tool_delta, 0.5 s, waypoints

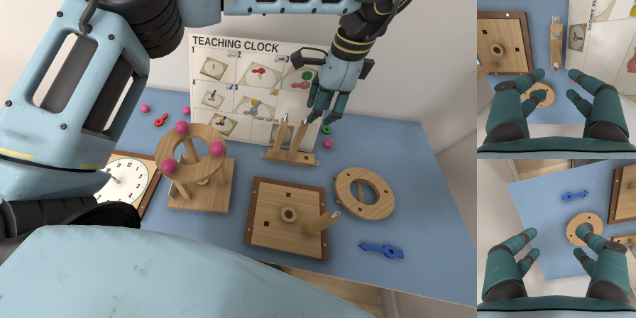R 441 274 82, 0 100 0, -93 0 36, 55, tips 19 -36 131, 19 36 131, -19 36 131, -19 -36 131. L 185 303 318, 1 100 0, 19 0 98, 33, tips 19 24 131, 19 -24 131, -19 -24 131, -19 24 131. Head 21 58. Camera 517, 0 85 53, 100 0 0

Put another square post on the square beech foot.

R500500500500500500499t500500500i500500500m500500500r500500500 L501500574500500500499t500500500i500500500m500500500r500500500
